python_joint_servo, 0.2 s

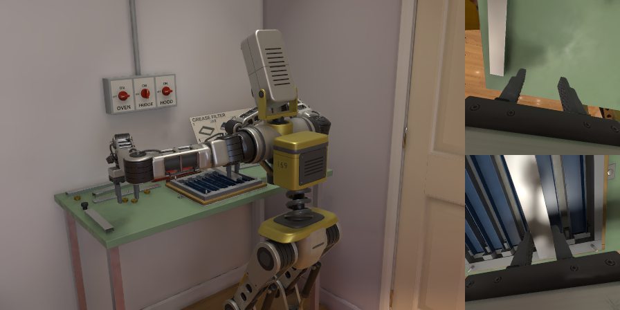R joints 106 24 -109 116 -87 73 -90, 369 -52 69, 9 0 -100, -2 -100 0, 31. L joints 75 85 -72 105 90 -93 18, 373 436 89, 0 0 -100, -4 -100 0, 55. Torso joints 385. Base. Camera -1020 1057 652, 75 -60 -27, -63 -78 -3
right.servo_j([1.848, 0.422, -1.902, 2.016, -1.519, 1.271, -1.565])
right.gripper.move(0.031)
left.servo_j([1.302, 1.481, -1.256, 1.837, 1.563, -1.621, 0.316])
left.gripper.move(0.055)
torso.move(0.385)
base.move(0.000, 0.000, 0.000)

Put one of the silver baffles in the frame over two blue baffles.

right.servo_j([1.849, 0.422, -1.902, 2.017, -1.519, 1.271, -1.564])
right.gripper.move(0.001)
left.servo_j([1.273, 1.520, -1.253, 1.696, 1.562, -1.592, 0.129])
